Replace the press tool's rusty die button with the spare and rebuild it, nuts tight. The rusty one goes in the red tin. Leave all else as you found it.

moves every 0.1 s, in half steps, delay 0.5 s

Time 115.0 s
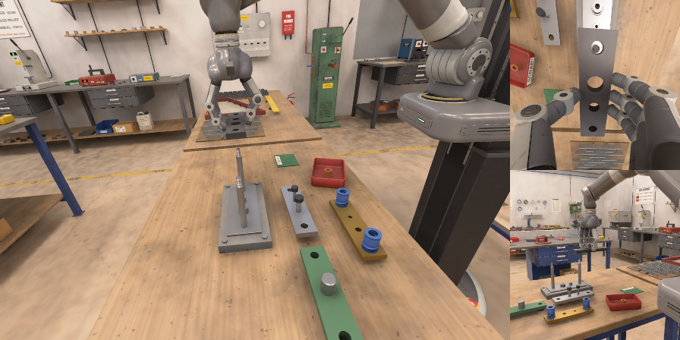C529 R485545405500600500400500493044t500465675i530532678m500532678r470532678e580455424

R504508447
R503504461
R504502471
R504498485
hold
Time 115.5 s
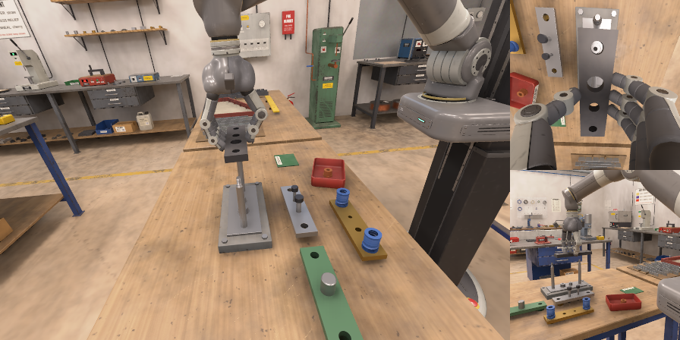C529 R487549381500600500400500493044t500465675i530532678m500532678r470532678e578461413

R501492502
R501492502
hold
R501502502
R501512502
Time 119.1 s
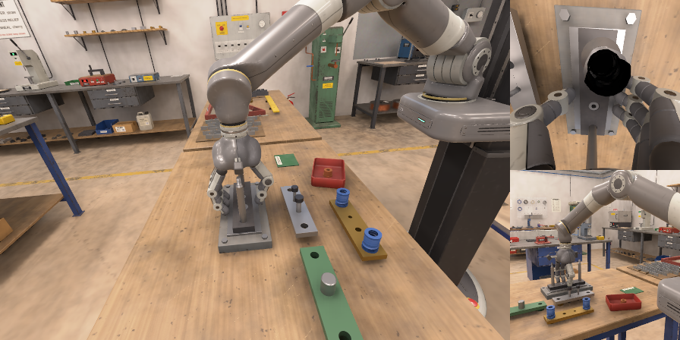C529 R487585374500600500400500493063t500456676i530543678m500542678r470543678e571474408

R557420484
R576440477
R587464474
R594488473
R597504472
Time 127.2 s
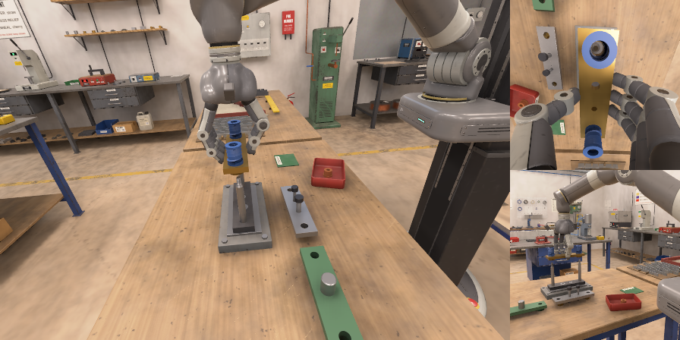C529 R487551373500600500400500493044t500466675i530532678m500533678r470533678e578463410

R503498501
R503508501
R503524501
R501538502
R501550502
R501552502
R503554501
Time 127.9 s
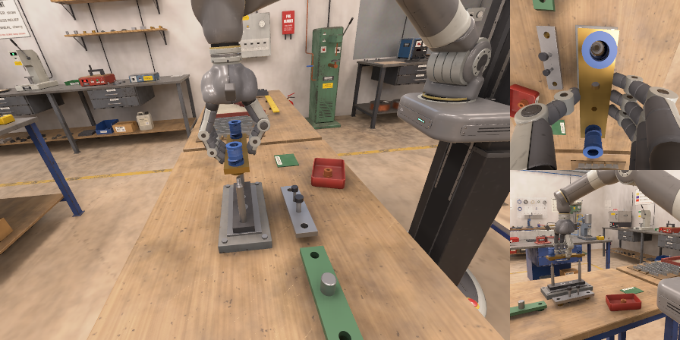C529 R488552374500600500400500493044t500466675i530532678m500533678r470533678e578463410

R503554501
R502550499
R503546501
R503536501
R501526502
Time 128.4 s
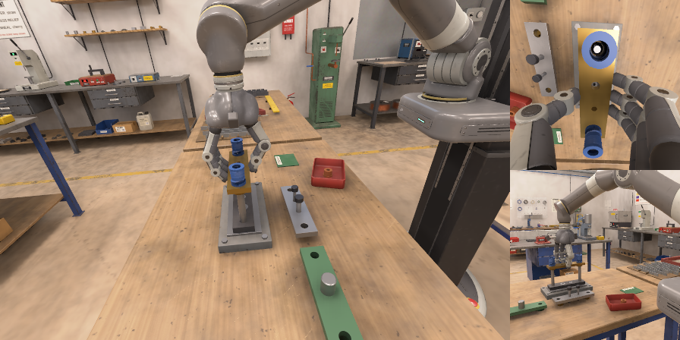C529 R488566374500600500400500493044t500466675i530532678m500533678r470533678e575468409

R500512500
R503508501t500524492i500486497m500485496r500486497
R503502501t500508498i500495499m500495499r500495499
Rt500499500i500501500m500501500r500501500
Rt500498500i500502500m500502500r500502500
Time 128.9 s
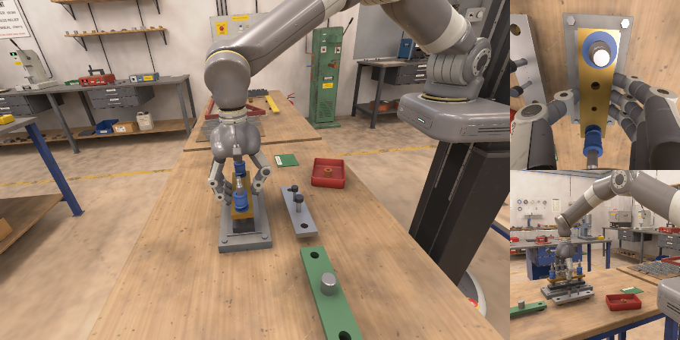C529 R488581374500600500400500493044t500466675i530532678m500533678r470533678e572473408

Rt500498500i500503500m500503500r500504500
Rt500497500i500504500m500504500r500504500
Rt500492500i500508500m500508500r500508500
Rt500493500r500506500
hold
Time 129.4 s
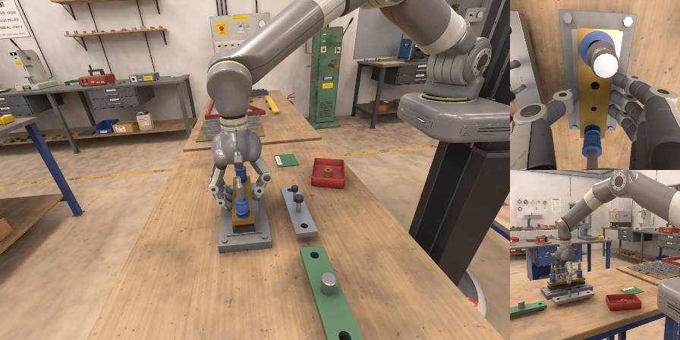C529 R488583374500600500400500493048t500463676i530534678m500534678r470534678e572474408

Rt500498500
hold
hold
hold
R500500500
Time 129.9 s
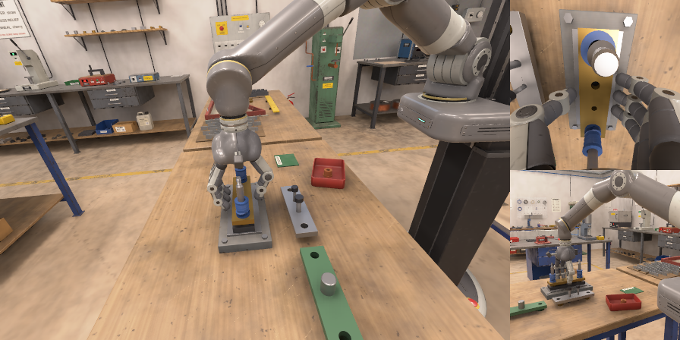C529 R488583374500600500400500493063t500456676i530542678m500542678r470542678e572474408

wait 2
R500484500
R500466500
R506442499
R519426498
R547434496
R574456493502498499500
R593480491
R601498490
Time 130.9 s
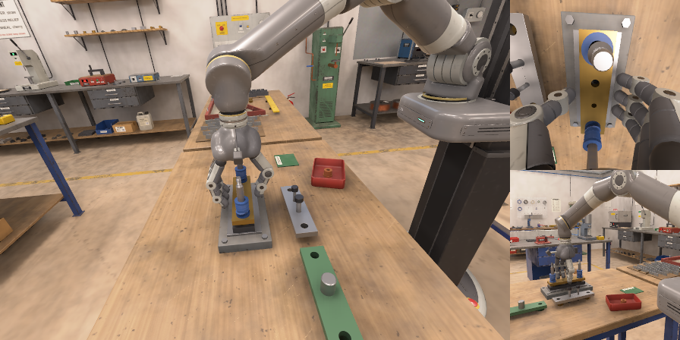C529 R488579374500600500400500493064t500456676i530542678m500542678r470542678e574470408

R598516491499498498500
R587526492
R556532496
R526530499502500499500
R507518501
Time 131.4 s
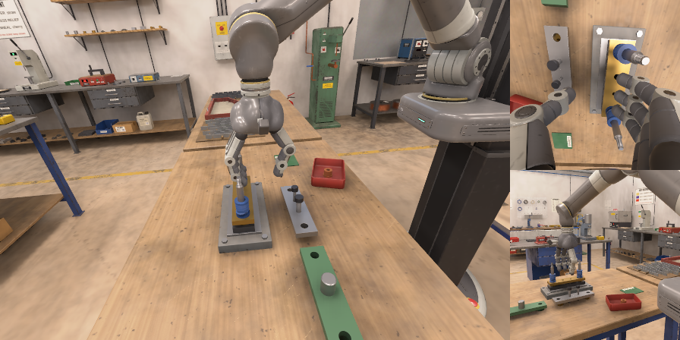C529 R506566372499600500400499492064t500456676i530542678m500543678r470542678e589452410

hold
R500500500
hold
hold
hold
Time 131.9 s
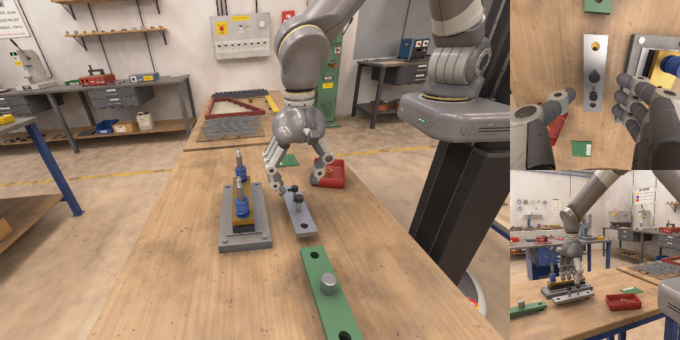C529 R522573371499600500400500491064t500456676i530542678m500543678r470542678e594448410

R501512502
R501528502
R499550503
R498566501
R501566502
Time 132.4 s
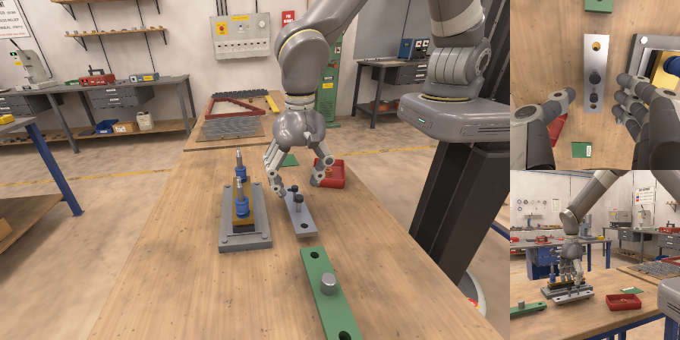C529 R522574371500600500400500492064t500456676i530542678m500543678r470542678e594448410

R500554500
R500538500498500501500
R500524500
R501510502
hold
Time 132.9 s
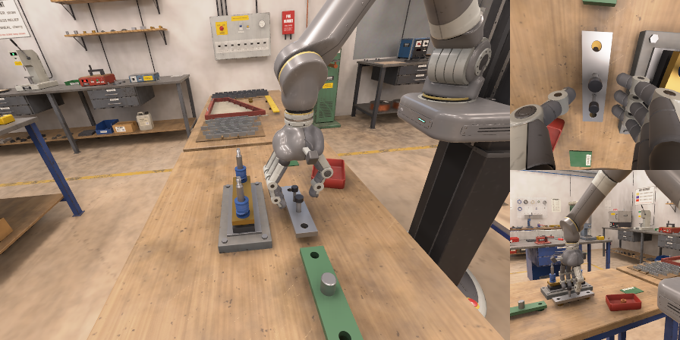C529 R522586371500600501400500491064t500456676i530542678m500543678r470542678e588454407

hold
Rt500504500i500495500m500495500r500496500
Rt500512500i500488500m500488500r500488500
Rt500512500i500488500m500488500r500488500
Rt500512500i500487500m500487500r500487500
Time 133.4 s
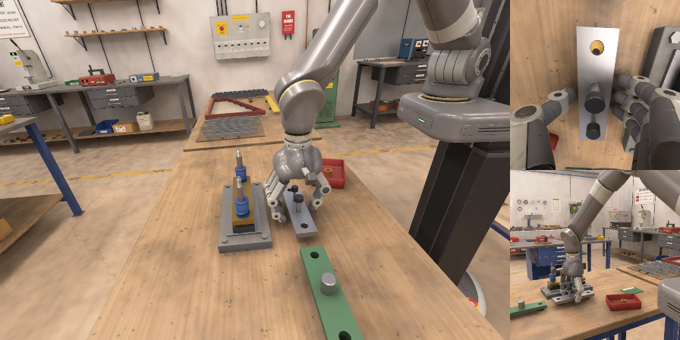C529 R522594372500600500400500492064t500456676i530542678m500543678r470542678e586457406

Rt500505499i500497499m500497499r500497499
Rt500517495i500492497m500492497r500492497
Rt500529489i500487495m500487495r500487495
Rt500531488i500484495m500484495r500484495
Rt500532488i500482495m500482495r500482495
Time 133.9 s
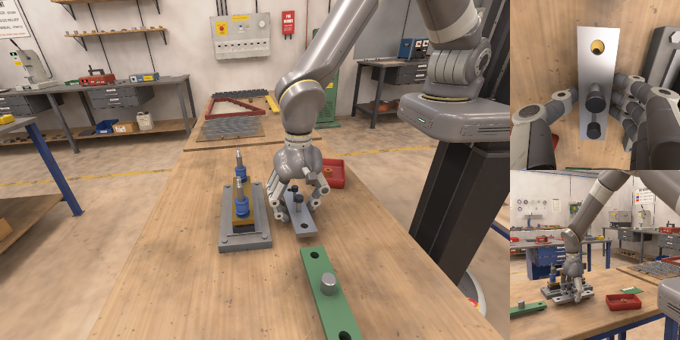C529 R522594371500600500400500492047t500463676i530533679m500533679r470533679e586457406

hold
hold
R497490499
R497480499
R500470500
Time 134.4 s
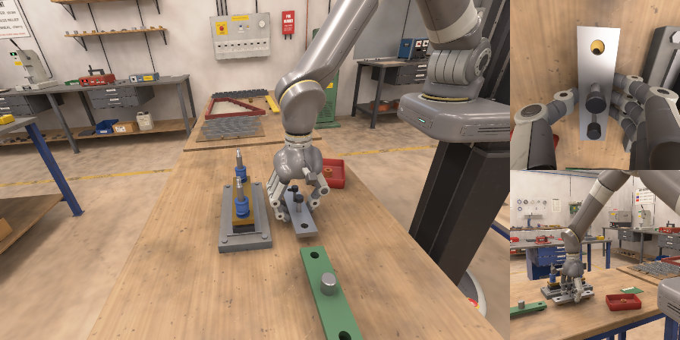C529 R523594371500600500400500492044t500465675i530532678m500532678r470532678e586457406

R503462501
R500456500
R500456500
R501456502
R500448500
R496432500
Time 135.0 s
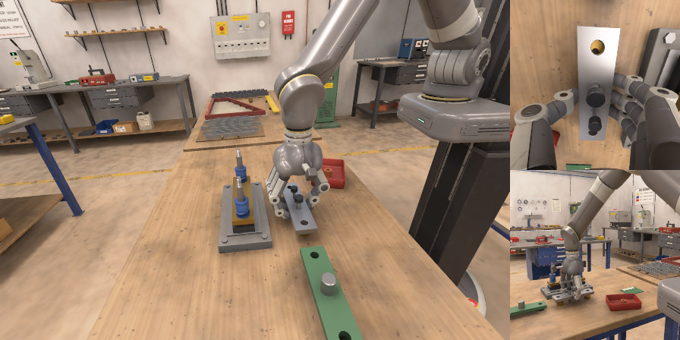C529 R523590371500600500400500492044t500465675i530532678m500532678r470532678e587454407

R489416501
R474410506
R456412505
R439426507
R426442507
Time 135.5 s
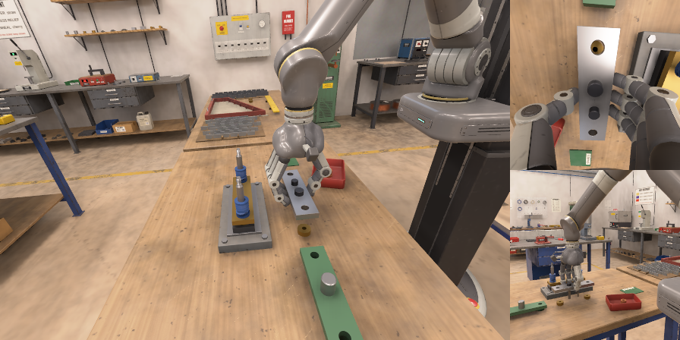C529 R522577371500600500400500491044t500465675i530532678m500532678r470532678e592449409

R416458509500502500500
R414470510
R425480509
R438488505
R457490503
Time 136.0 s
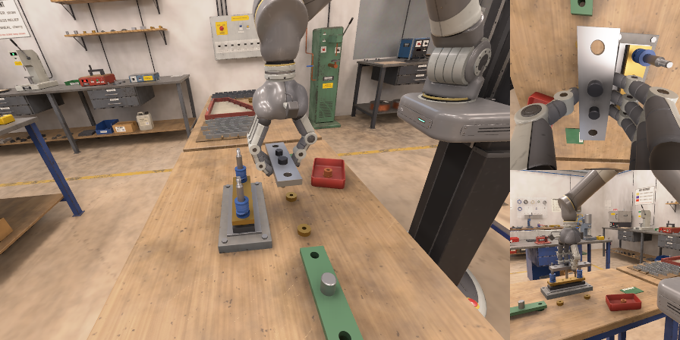C529 R508557372500600500400500491044t500465675i530532678m500532678r470532678e591450412

R473492504
R488490503
R498490501
R502492499500502500500
hold
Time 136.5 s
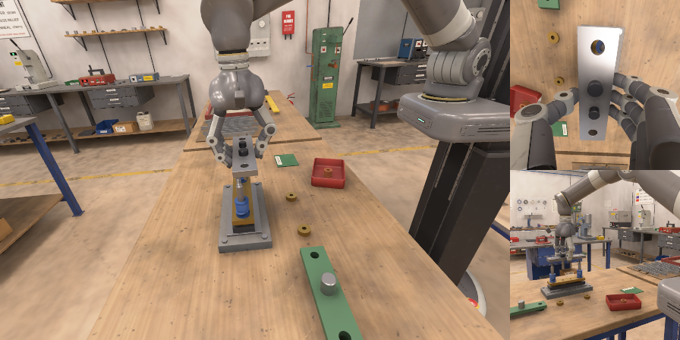C529 R489554374501600500400501492044t500465675i530532678m500532678r470532678e578463410

hold
hold
R503496501
R503506501
R503522501
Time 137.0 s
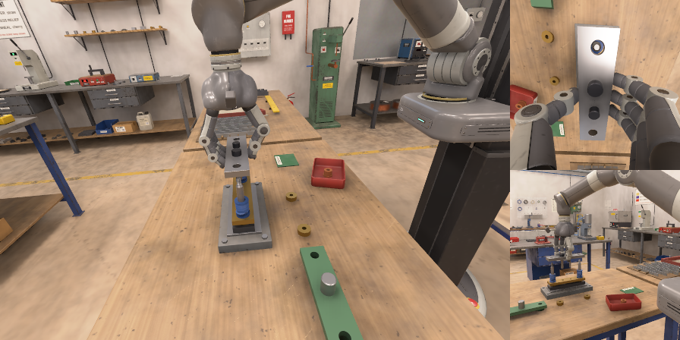C529 R487554374501600500400501493044t500465675i530532678m500532678r470532678e577464410

R503536501
R501544502
R501546502
R503538501
R503524501
R503512501
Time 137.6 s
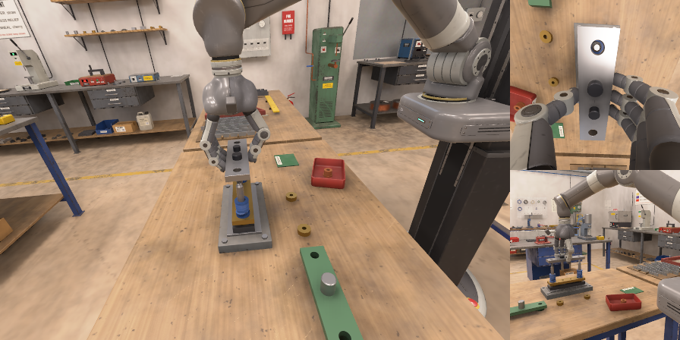C529 R488559374501600500400501493044t500465675i530532678m500532678r470532678e576466409

R501512502t500524492i500486497m500487497r500487497
Rt500508498i500495499m500495499r500495499
Rt500499500i500501500m500501500r500501500
Rt500498500i500502500m500502500r500502500
Rt500498500i500504500m500503500r500503500
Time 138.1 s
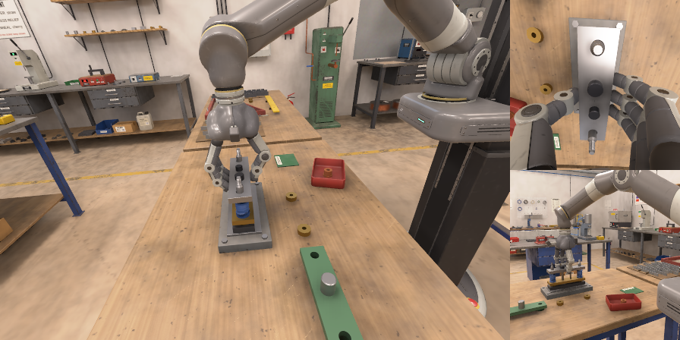C529 R488571374501600500400501493044t500465675i530532678m500532678r470532678e574469409

Rt500497500i500504500m500504500r500504500
Rt500492500i500508500m500508500r500508500
hold
Rt500495500
hold
hold
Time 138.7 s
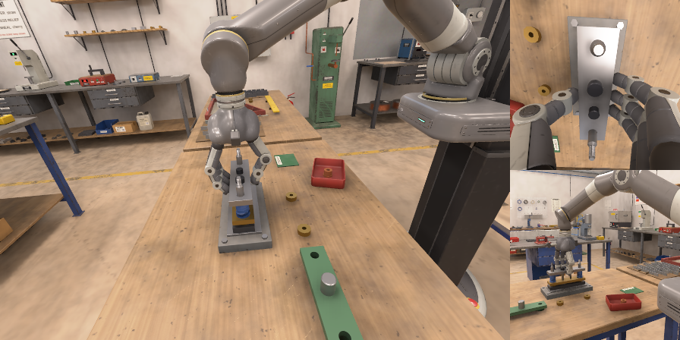C529 R488571374500600500400500493050t500462676i530535678m500535678r470535678e574469409

hold
R500484500
R502466499
R505438496
R508420489
R519422469
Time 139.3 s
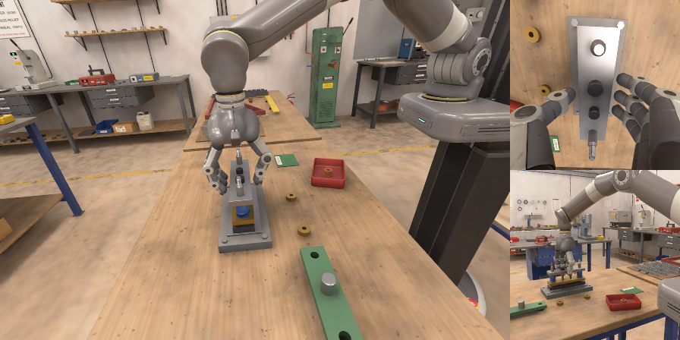C529 R488572374500600500400500493064t500456676i530542678m500542678r470542678e574469409

R532442447500498500500
R546468425
R555488414
R555504412
R554514413
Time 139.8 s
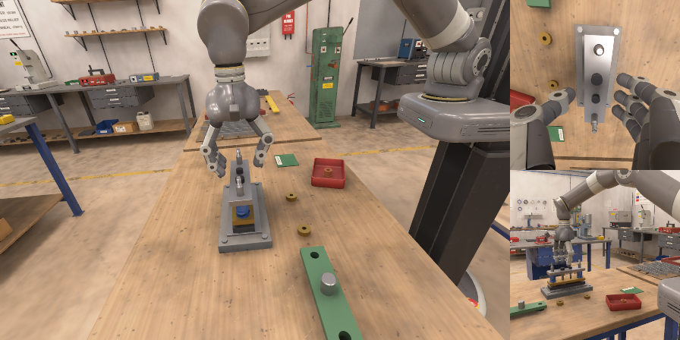C529 R490555371500600500400500493064t500456676i530542678m500542678r470542678e578463409

R555522414
R555526414
R553530415
R551534416
R550542419
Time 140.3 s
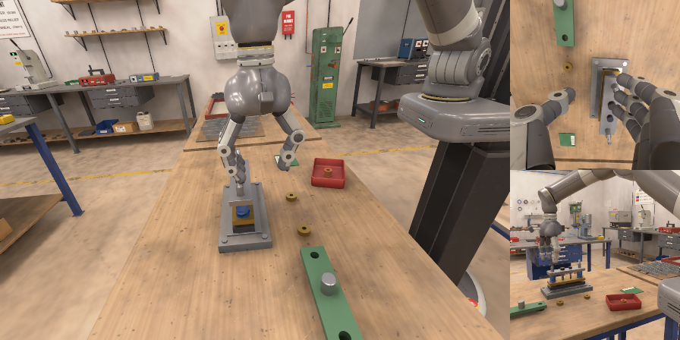C529 R505552348500600500400500492064t500456676i530542678m500542678r470542678e586460399

R548552424
R540564439
R530570455
R517556474
R506538490
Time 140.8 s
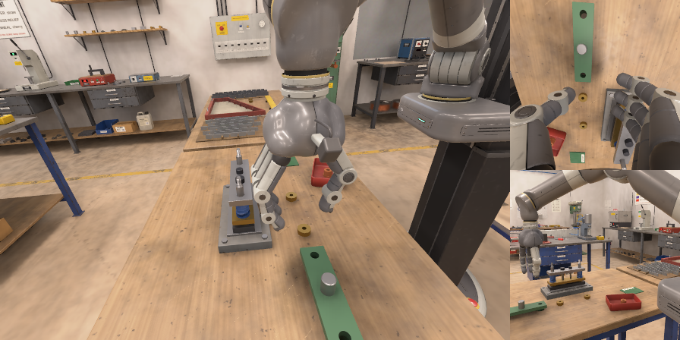C529 R520562325500600500400500492064t500456676i530542678m500542678r470542678e591465388

R502518499
R500504500
hold
hold
R500510500500502500500
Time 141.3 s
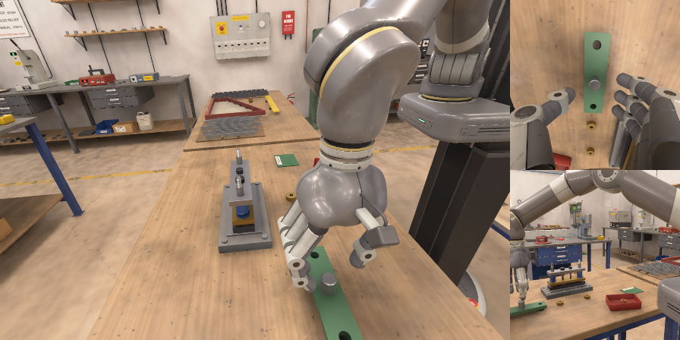C529 R527578314500600500400500492064t500456676i530542678m500542678r470542678e591473380

R500522500
R500540500
R501554502
R499554503
R500544500
R500532500
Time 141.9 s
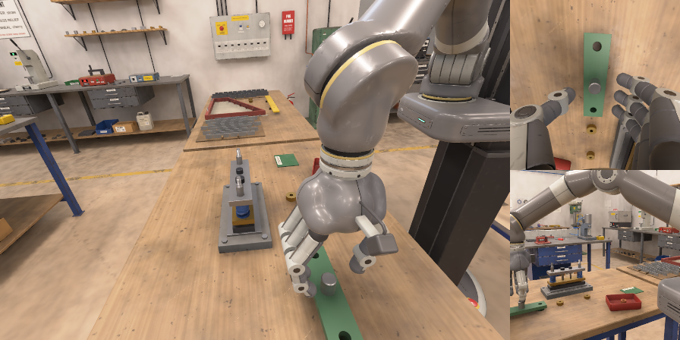C529 R527580314500600500400500493064t500455676i530542678m500542678r470542678e590474380

R500520500
hold
R500500500
Rt500504500i500496500m500496500r500496500
Rt500512500i500488500m500488500r500488500
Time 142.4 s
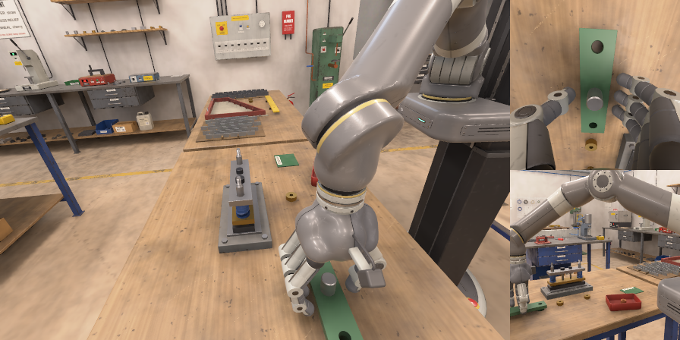C529 R527593314500600500400500493064t500456676i530542678m500542678r470542678e588480378

R501500502i500488500m500488500r500488500
Rt500512500i500488500m500488500r500488500
Rt500504499i500498499m500498499r500499499
Rt500515495i500493497m500493497r500493497
Rt500527490i500487496m500487496r500487496
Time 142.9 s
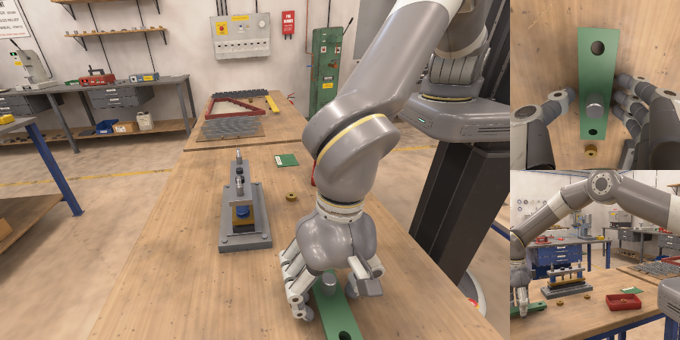C529 R527595314500600500400500493061t500457676i530541678m500541678r470541678e588481377

Rt500530489i500484496m500484496r500484496
Rt500530489i500482496m500482496r500482496
Ri500482495m500482495
hold
hold
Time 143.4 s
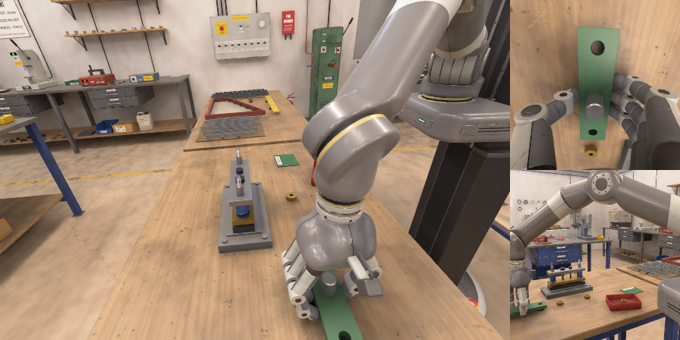C529 R527595314500600500400500493044t500466675i530533678m500533678r470533678e588480377

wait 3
R500496500
hold
hold
R501486502
R501474502
R498448501
R495424504
R491400513
R487394524
R480400536
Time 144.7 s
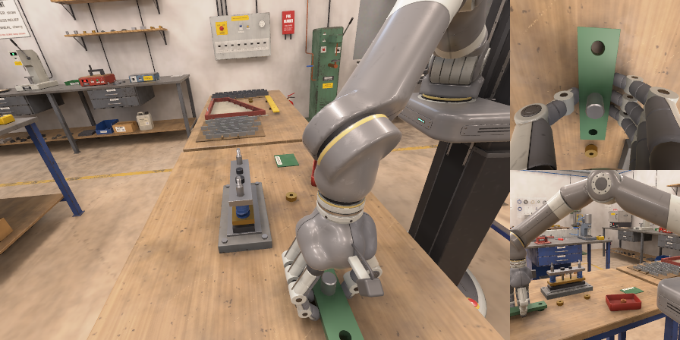C529 R527594314500600500400500493044t500466675i530533678m500533678r470533678e588479378

R474412548
R465420557
R460430565
R457442573
R453452578
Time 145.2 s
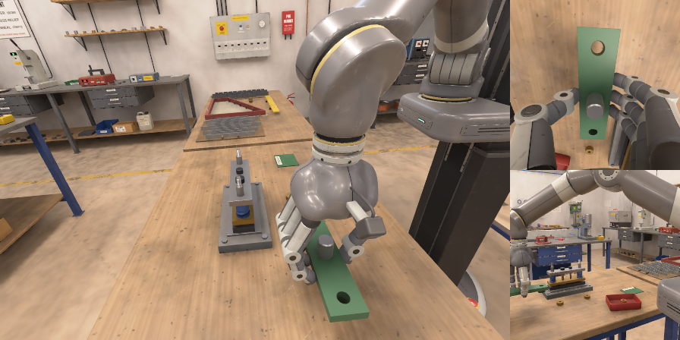C529 R524571319500600500400500493044t500466675i530533678m500533678r470533678e591468384

R450460581
R451468583
R451476583
R451480583
R451484583
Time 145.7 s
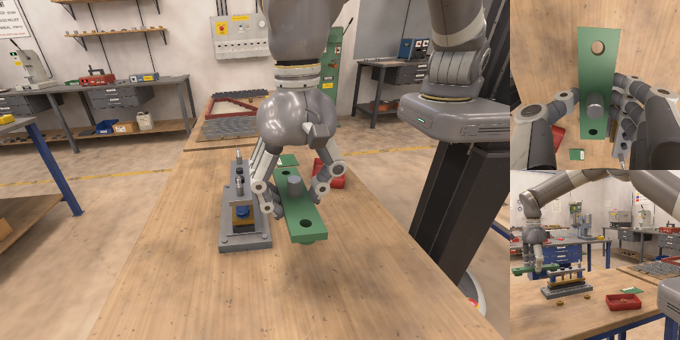C529 R512554337500600500400500493044t500466675i530533678m500533678r470533678e589461394

R452486580
R461490567
R469492552
R476492538
R483492530501500502500
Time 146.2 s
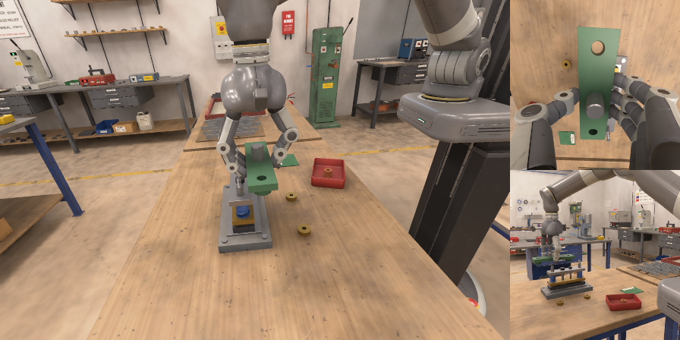C529 R497550360500600500400500493044t500466675i530533678m500533678r470533678e583460404

R492492517
hold
hold
R503492501
hold
